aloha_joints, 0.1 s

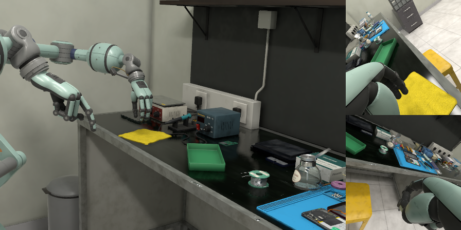R joints 92 57 -80 130 -117 84 -112, 488 -187 192, 1 0 -100, 100 9 1, 0, tips 33 78 94, 29 109 121, 5 40 64, -10 38 59. L joints 40 82 -43 97 106 -58 -40, 491 441 75, -1 0 -100, -70 72 1, 45, tips 15 -17 125, 24 -77 125, 6 -77 125, -10 -40 66. Torso joints 319. Camera 911 -1066 460, -18 95 -23, 98 20 4
[0.697, 1.424, -0.744, 1.695, 1.849, -1.015, -0.695, 0.47, 0.015, -0.017, 0.125, 0.024, -0.077, 0.125, 0.006, -0.077, 0.125, -0.010, -0.040, 0.066, 1.608, 0.998, -1.396, 2.271, -2.042, 1.458, -1.961, 0.00, 0.033, 0.078, 0.094, 0.029, 0.109, 0.121, 0.005, 0.040, 0.064, -0.010, 0.038, 0.059, 0.319]

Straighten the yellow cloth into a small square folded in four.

[0.709, 1.412, -0.743, 1.699, 1.830, -1.022, -0.659, 0.47, 0.015, -0.017, 0.124, 0.024, -0.077, 0.125, 0.006, -0.077, 0.125, -0.010, -0.040, 0.066, 1.608, 0.997, -1.396, 2.271, -2.042, 1.458, -1.961, 0.00, 0.033, 0.078, 0.094, 0.029, 0.109, 0.122, 0.005, 0.040, 0.064, -0.010, 0.038, 0.059, 0.319]
